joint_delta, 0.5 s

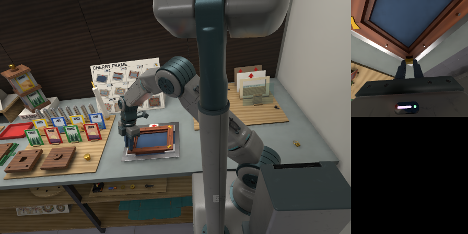R joints -61 39 -6 91 28 50 82, 320 513 56, -22 20 -95, -69 -72 1, 19. Torso joints 445. Base. Camera -361 178 768, 77 10 -63, 3 -99 -13

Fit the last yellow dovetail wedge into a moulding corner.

R502506502502502493496481 B500500500
